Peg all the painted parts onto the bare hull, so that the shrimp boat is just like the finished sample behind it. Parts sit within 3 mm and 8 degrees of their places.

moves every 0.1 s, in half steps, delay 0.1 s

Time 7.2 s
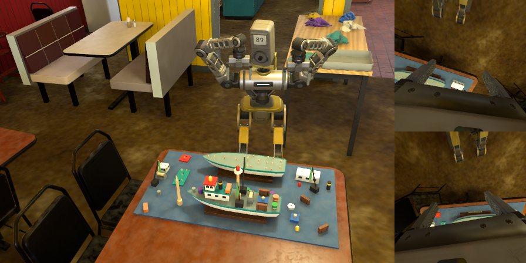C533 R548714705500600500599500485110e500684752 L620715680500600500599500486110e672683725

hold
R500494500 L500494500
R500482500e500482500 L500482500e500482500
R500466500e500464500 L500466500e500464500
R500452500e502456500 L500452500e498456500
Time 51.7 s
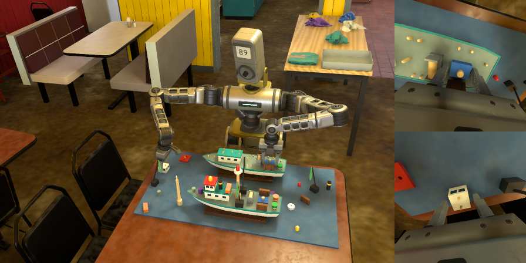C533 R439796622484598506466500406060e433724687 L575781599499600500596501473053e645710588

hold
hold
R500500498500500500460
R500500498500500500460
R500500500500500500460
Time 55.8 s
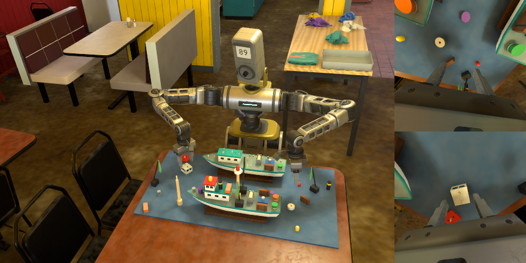C533 R470789618500600500422500438060e433722679 L598774560511599499516499599064e655709594

L513510481500464498500
L513512483500464496500
L513514483500464496500
L513514481500462498500e492498495
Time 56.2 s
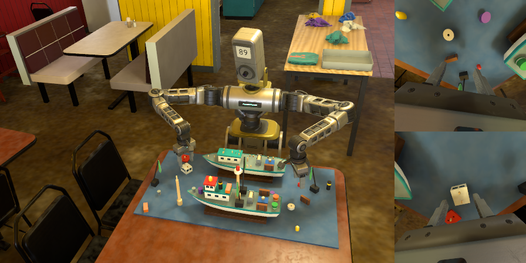C533 R470789618500600500422500438060e433722679 L601777556513599503484499599064e654710593

L513514481500462498500
L513516481500464496500
L511520483502464498500
L511524485502464498500
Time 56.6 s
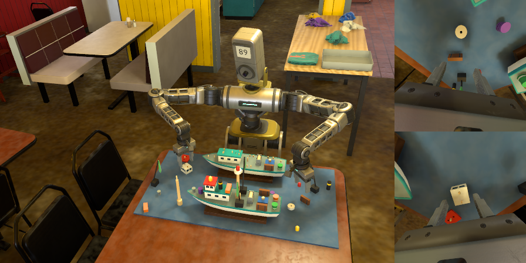C533 R470789618500600500422500438060e433722679 L603780552514599506460500592064e652710591

L513530487500466498500
L513542493500476498500
L512546497500488500500
L506530500
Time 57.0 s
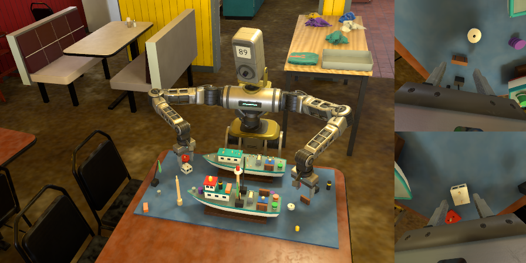C533 R470789618500600500422500438060e433722679 L606786549513598511438500579064e650714590

hold
hold
R500504500
R498518500
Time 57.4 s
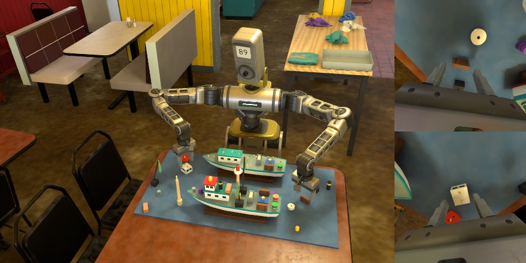C533 R470789618500600500422500438060e433722679 L607791549513598511436500577064e651715590

R498532500
R498536500498498500500
R500530502
R500518500
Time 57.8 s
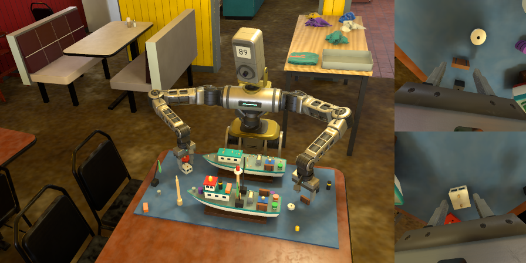C533 R470795618500600500422500438060e433723678 L607791549513599511436500577064e651715590

R500506500
hold
hold
R500500500500500500460
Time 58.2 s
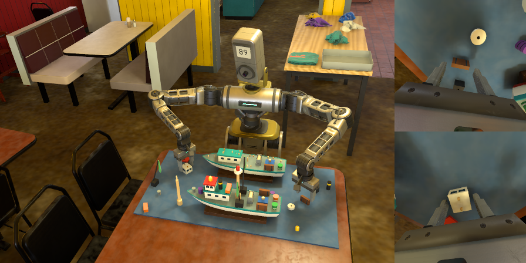C533 R470797618500600499422499437060e433724678 L607791549513599511436500577064e651715590

R500500500500500500460
R500500500500500500460
R500500500500500500490
R502494500500502500490
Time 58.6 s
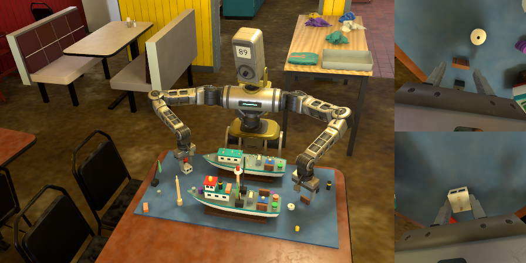C533 R470797618500600499422499437041e433724678 L607791549513599511436500577064e651715590

R506468500500504500490
R514438499500508500500
R528422498502520500500e501470492
R542422497502530500500
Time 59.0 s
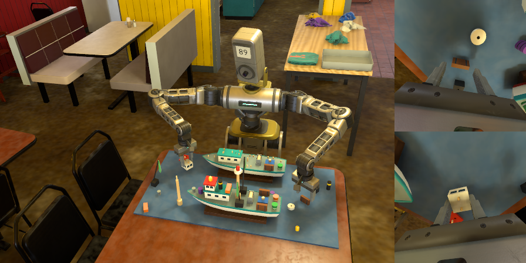C533 R472788618500600499419499442041e433722679 L607791549513599511436500577064e651715590

R550430498500534500500
R552438498500536500500 L500500500
R552444496500536500500
R554448496500536498500
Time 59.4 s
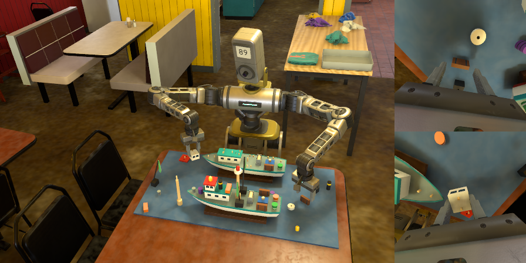C533 R482773617499600500407499464041e434716673 L607791549513599511436500577064e651715590

R556452498500536498500
R558456498500534500500
R562462497500534500500e528456452
R566466497500536500500
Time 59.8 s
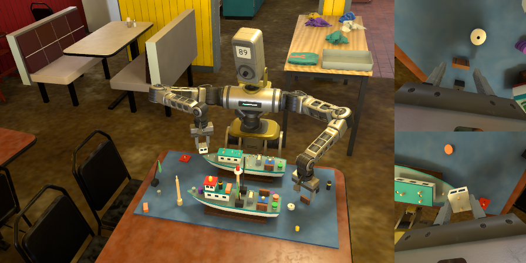C533 R495763617499600499401499489041e438709663 L607791549513598511436500577064e651715590

R572474496500536498500
R578480494500536498500
R580490494500534500500
R574502496500530500500
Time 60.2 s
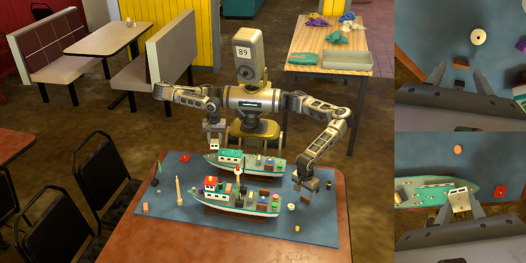C533 R508758616500600499401500513041e446699651 L607791549513598511436500577064e651715590

R548518498500518498500
R518530499e513500483
R502522500
R500506500500500500500
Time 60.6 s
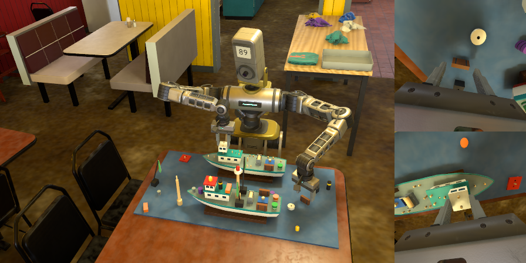C533 R519762615500600500404500527041e453696642 L607791549513599511436500577064e651715590

hold
R498500500
hold
R500496500
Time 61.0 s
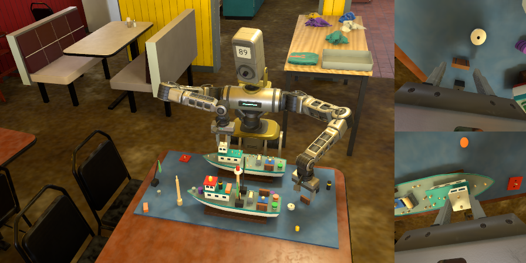C533 R519762615500600500404500527041e453696642 L607791549513599511436500577064e651715590

R500494500
R500494500498502500500
R500498500
R502500500498500502500
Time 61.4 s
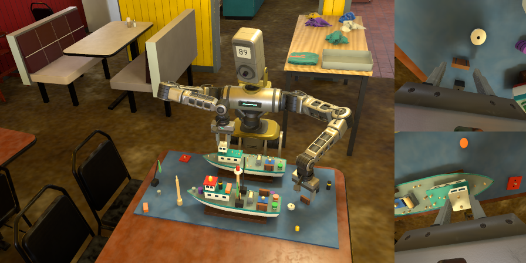C533 R519761615500600499404500528041e453696643 L607791549513599511436500577064e651715590

R500502500
R500502500
hold
hold
hold
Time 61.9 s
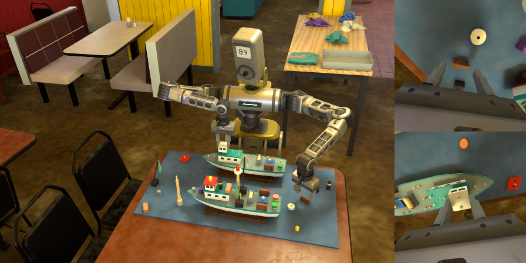C533 R519762615499600498404499527041e454695642 L607791549513599511436500577064e651715590

R500502500
R500506500
R500510500
R502512500
R502512500
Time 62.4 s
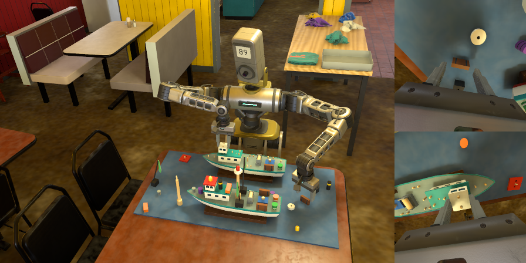C533 R519763615499600499404499528041e454696642 L607791549513599511436500577064e651715590

R500510500
R500508500500500498500
hold
hold
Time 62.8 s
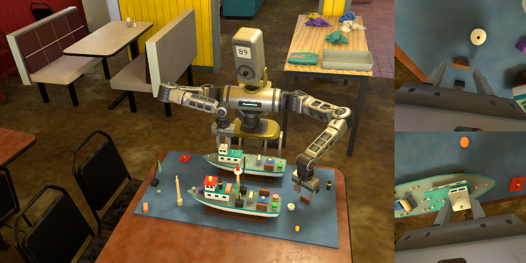C533 R519765615499600498404500527041e453697641 L607791549513599511436500577064e651715590

R500502500500500500515 L500504500
L502520502
L504538506500500498500
L504542506
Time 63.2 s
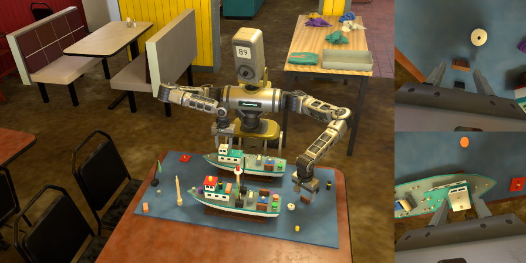C533 R519765615499600498404500527056e453697641 L607793549513599511436500577064e651716589

L504534504
L504518502
hold
hold
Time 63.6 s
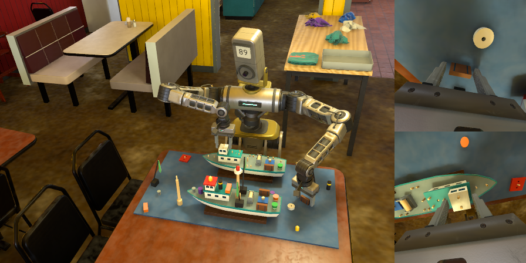C533 R519765615500600498404500527056e453697641 L608800550514598511436500577064e650719589

hold
L500500500500500500460
L500500500500500500460
L500500500500500500460
L500500500500500500490
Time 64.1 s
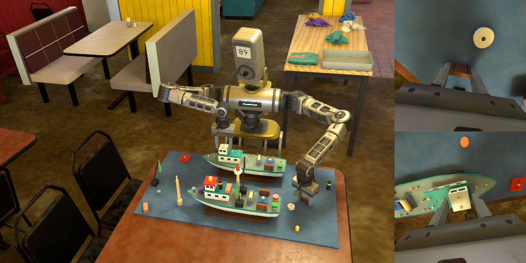C533 R519765615500600498404500528056e453697641 L608800550514598511436500577045e651719589

R496484498 L498480500500500500490
R485454493 L498444500500500500490
R465442483496496500500 L498412504e509456513
R435456467492494503500 L495396512500498500500e511452517
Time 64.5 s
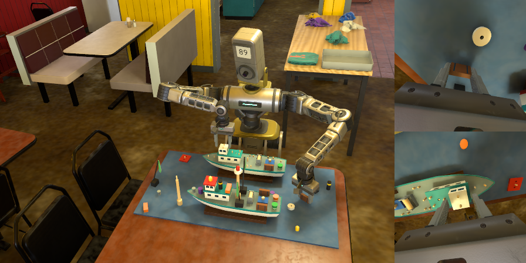C533 R518761614500600498404500527056e452696643 L608794550514598511436500577045e651717590

R414478454490492503500 L486396527502492500500
R406496447490490503500 L477404544502484500500
R406508447488488503500 L467422565500478500500
R406514449486488503500 L458446581500474500500
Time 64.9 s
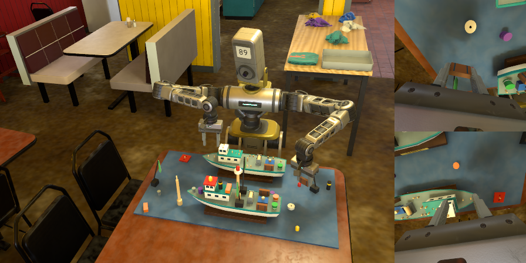C533 R501755606499600492402501522056e444700654 L605772556513598512431500573045e654708594

R406516449486488503500e475528540 L453468594502472500500
R406516447486488503500 L449486598502470500500
R408514447484488503500 L448500602502470500500e492480503
R408516447484486503500 L448504602502470500500e486478499
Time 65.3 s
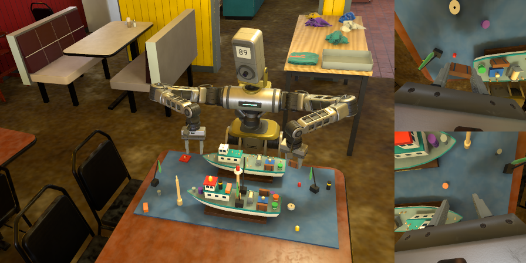C533 R481758595498598482401501513056e439707662 L596764575510598514418501557045e656703596

R408514447484486501500 L448506602502470500500e482478495
R408514447484486501500 L446508602502472502500e471478490
R408514447484488501500 L449518596502474502500
R410516447486488501500 L454534584502478502500
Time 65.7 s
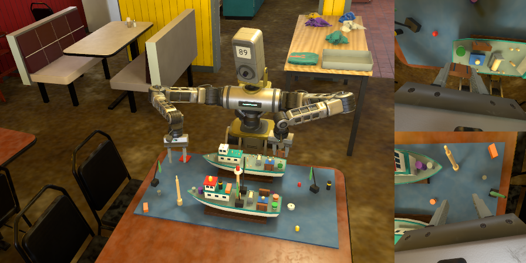C533 R461761583500596471400500502056e436712667 L585765597508598516408501539045e652698596

R410514447486486499500 L467546561502484502500
R410514447484486499500 L482548529
R412516447484488499500 L495536508
R414520446486490499500
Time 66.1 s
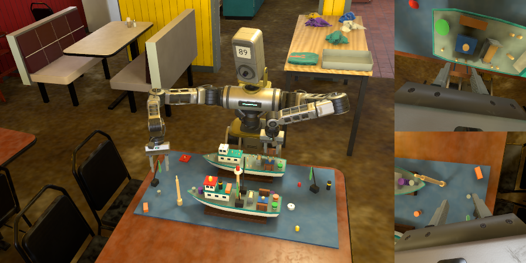C533 R440765573503592461400500493056e436716666 L578773610505598517404500528045e644698591

R422536452488490499500 L500504500
R437558461488490499500
R461580469490492499500
R486592473492494501500
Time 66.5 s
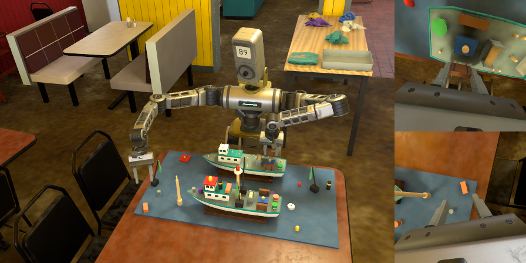C533 R423773563507588453401500485056e437721658 L578776611505598518404500527045e643699591

R504590474
R508572471
R506546477
hold
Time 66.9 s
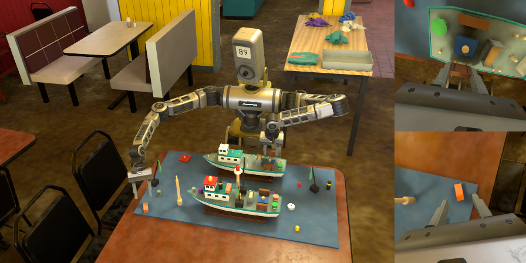C533 R422791557509587451402500482056e440730651 L578776611505598518404500528045e643699591

R502502498
hold
hold
hold
R500500500 L500502498498500500500
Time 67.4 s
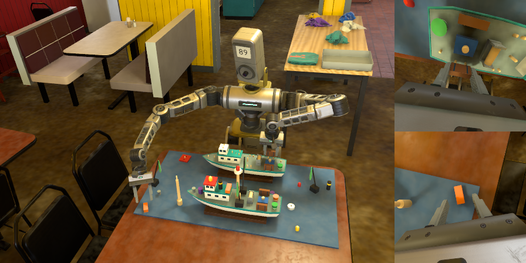C533 R422793556508587451402500483056e441731650 L578776611505598518404500528045e643699591

L500506498
L500510500498498500500
L500512500
L500512500
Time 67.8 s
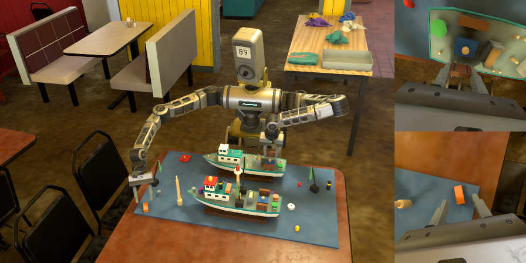C533 R422793556508587451402500483056e441731650 L578776610505598517404500527045e643699591

L500512500
L500512500
L500510500
L500508500
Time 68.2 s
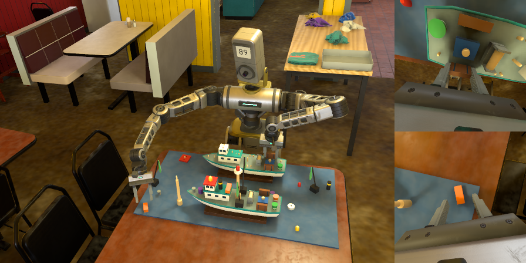C533 R422793556508587451402500483056e441731650 L578779610504599516404500527045e643700590

hold
hold
R503514492500500498482 L500502500500502500515
R505528484
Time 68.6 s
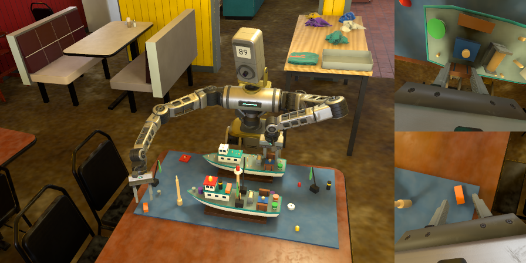C533 R422793556508587451402500483056e441731650 L578780610505599516404500527045e642701590

R506532479 L500500500500500500500
R503526484500502500500 L500500500
R501516492
hold
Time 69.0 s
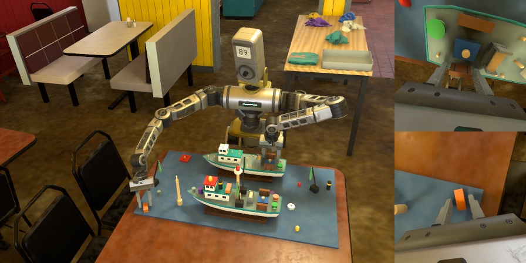C533 R423799552509586451401501483038e444735645 L578780610505599516404500527060e642701589

hold
R500500500500500500462
hold
hold
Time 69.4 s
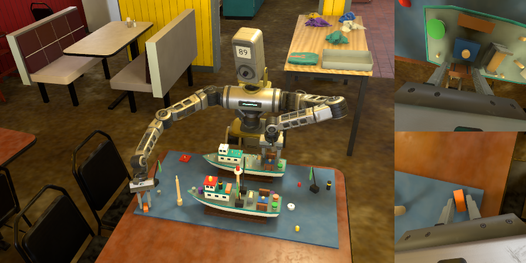C533 R423800552509586450401501483019e445736644 L578780610505599516404500527060e642701589

hold
R500494500 L500494498
R502464502 L498466494
R506428504e485454517 L497436490500502500500e512470519
R519404511 L497420484498510500500e514464523
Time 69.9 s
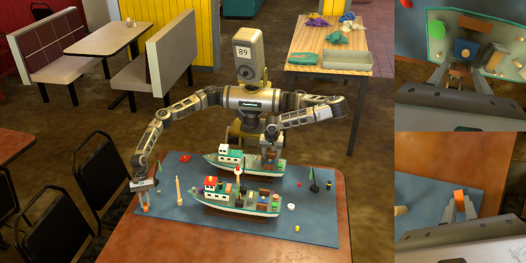C533 R423797552509587451401501483019e444734645 L578777610505599516404500527060e643700590

R533398517500504500500 L498420472496520502500e512472521
R548406524500506500500 L496452450494528502500e505490508
R563418531502508500500 L495490430494534502500
R577434538502508500500 L492512422494534502500
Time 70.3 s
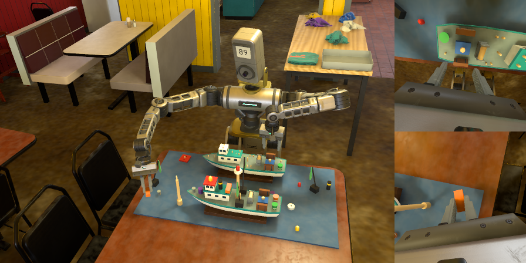C533 R428778555507586450401500485019e439721653 L577763605505599513407500537060e645694594

R586446544500510500500 L492518422494534502500
R592458547500510498500 L492520426492534505500
R596466549502510498500 L492520428492534505500
R596468549502510498500 L492522428494534504500
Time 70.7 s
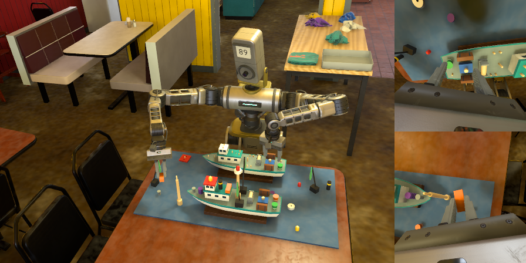C533 R445765563504586449400500492019e436715664 L576765589506599508419500559060e643699591

R596470549500512500500 L492528428494536504500e489516489
R598474549500512500500 L493538430494536506500
R598478549502512500500 L493550434494534506500
R598482549502512498500e513468483 L494568444496526506500
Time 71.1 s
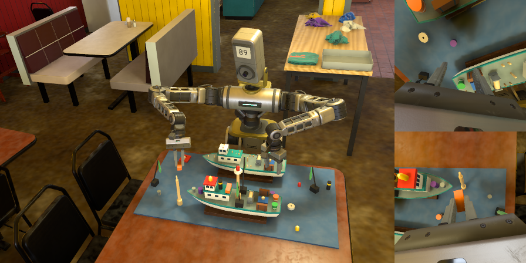C533 R469757575499586449400500502019e436711667 L574772571503600503440500580060e641703588

R600486548500512498500 L495580456496520504500
R600490550500510500500 L498576474
R600494550502510500500 L499560490
R598498551502512500500 L500532498
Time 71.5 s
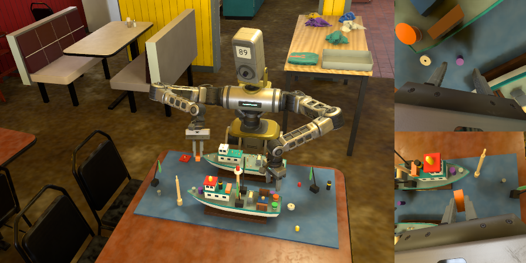C533 R490754585495586449401500510019e440705661 L573787562500600500453500588060e638712584

R598502551502512498500 L500510500500500500500
R600502550500512498500e563450433
R600504550500510500500e579446428 L500500502
R600506552502510500500e591450429
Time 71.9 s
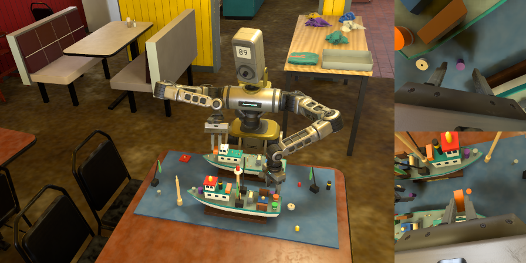C533 R512754596491586450402500519019e450695648 L572792562500600500453500588060e637714584

R596510551502510498500e601458432
R588526545500508498500
R573542536500506500500
R544548523
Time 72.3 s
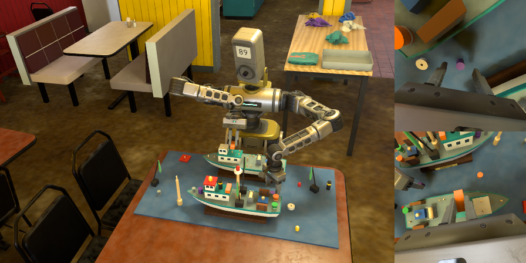C533 R532757607487586451403500526019e471686632 L572792562500600500453500588060e637714584

R517542509
R502524502
R500508500
hold
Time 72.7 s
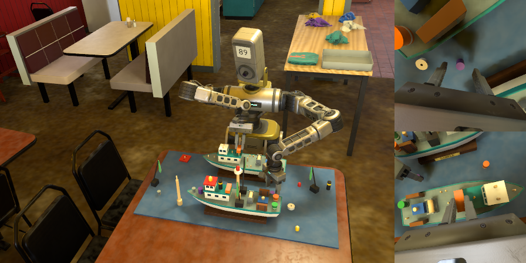C533 R538765610486587452404500527019e481688626 L572792562500600500453500588060e637714584

hold
R500500498
R500500498500502500500
R500504498
R502508498
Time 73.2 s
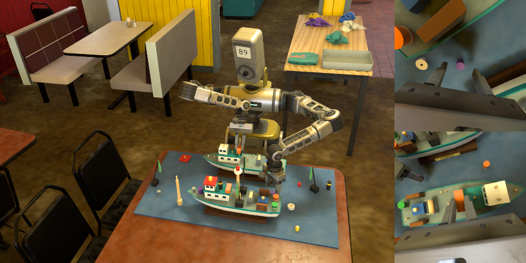C533 R538765609486587452404500527019e481688625 L572792562500600500453500588060e637714584

R502512498
R500512500
R500512502
R500514502
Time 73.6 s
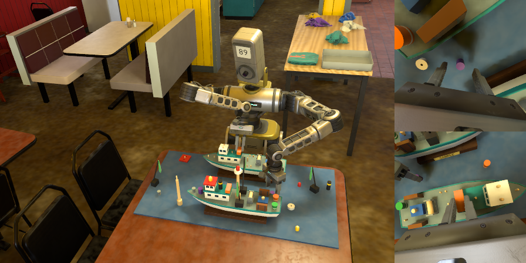C533 R538767609486586452404500528019e482689624 L572792562500600500453500588060e637714584

R500512500
R500508500
hold
hold
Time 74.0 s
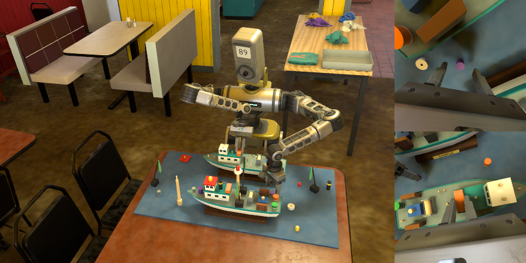C533 R539769609486587452404500528019e482691623 L572792562500600500453500588060e637714584

R500502500500500500515 L500518500500500500480
L500536500
L500540500
L500532498
